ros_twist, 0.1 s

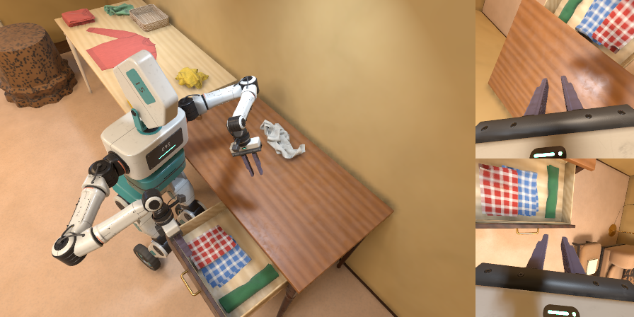R 464 -243 1001, 47 0 -88, 83 -35 44, 30. L 467 218 1000, 47 0 -88, -77 -49 -41, 30. Base. Camera 873 -542 2118, -36 53 -77, 81 59 3

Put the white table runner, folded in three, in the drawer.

right_twist: {linear: {x: 0.000, y: 0.000, z: 0.000}, angular: {x: 0.00, y: 0.00, z: 0.00}}
right_gripper: {position: 0.030}
left_twist: {linear: {x: 0.000, y: 0.000, z: 0.000}, angular: {x: 0.00, y: 0.00, z: 0.00}}
left_gripper: {position: 0.030}
cmd_vel: {linear: {x: 0.000, y: 0.000}, angular: {z: 0.19}}
